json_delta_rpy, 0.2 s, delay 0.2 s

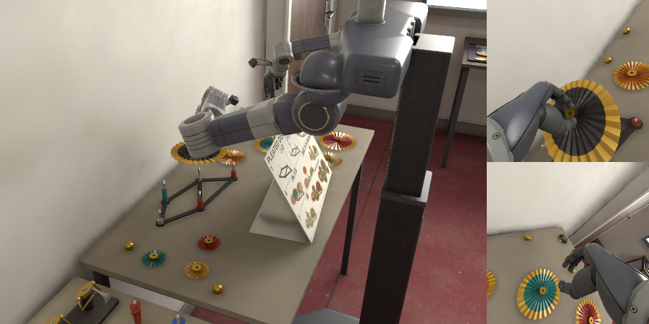R 446 -479 1004, 0 0 -100, 54 -84 0, 27, tips 15 26 124, 24 68 125, 6 68 125, -10 40 66, -21 39 59. L 561 -105 951, -1 0 -100, -91 41 1, 16, tips 15 -29 124, 23 -60 125, 6 -61 125, -10 -43 56, -22 -42 51. Base. Camera -148 1169 1735, 34 -79 -50, -92 -39 0

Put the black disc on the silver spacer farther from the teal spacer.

{"right": {"grip": 0.29}, "left": {"position": {"x": 1.4, "y": -1.4, "z": -19.1}, "rotation": {"roll": 0.0, "pitch": 0.1, "yaw": 0.4}, "grip": 0.02}}
